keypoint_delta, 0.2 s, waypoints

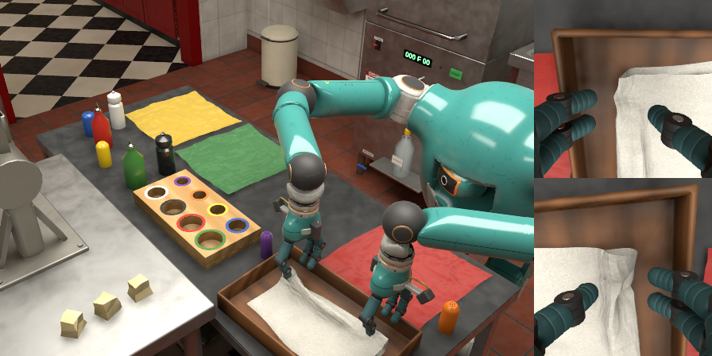R 68 839 876, -4 100 -4, 74 6 67, 40, tips 0 -29 146, 12 28 147, -12 28 147. L 220 839 728, -5 100 -4, -75 -6 -66, 41, tips 0 29 146, 12 -29 147, -12 -30 146. Base. Camera 902, 0 57 82, 100 0 0

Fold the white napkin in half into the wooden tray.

R508481508489497490496503495i500500500m500500500 L509483508494495496487501489t500500500i500501500m500502500 B500500500
